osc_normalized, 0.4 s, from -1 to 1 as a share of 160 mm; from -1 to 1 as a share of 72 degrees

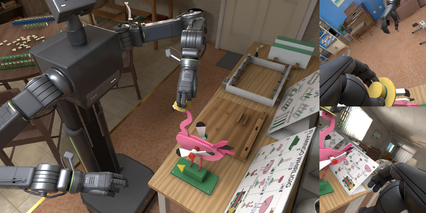R 412 -280 309, 26 41 -88, 82 38 42, 36, tips 13 15 105, 20 64 106, 5 64 105, -8 34 55, -18 32 50. L 461 39 419, 1 -2 -100, -35 94 -2, 23, tips 12 -21 104, 20 -57 105, 5 -56 105, -8 -35 47, -18 -35 43. Base. Camera 733 -494 981, -41 59 -70, 84 53 -4

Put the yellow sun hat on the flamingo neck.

[0.000, 0.000, 0.000, 0.000, 0.000, 0.000, 0.09, 0.000, 0.000, 0.000, 0.000, 0.000, 0.000, 0.000, 0.000, 0.000, 0.000, 0.000, 0.000, 0.000, 0.000, 0.000, 0.000, 0.000, 0.000, 0.000, 0.000, 0.000, 0.41, -0.004, 0.059, 0.010, 0.005, -0.035, 0.007, 0.000, -0.037, 0.015, 0.000, 0.000, 0.000, 0.000, 0.000, 0.000, 0.000, 0.000, 0.000]
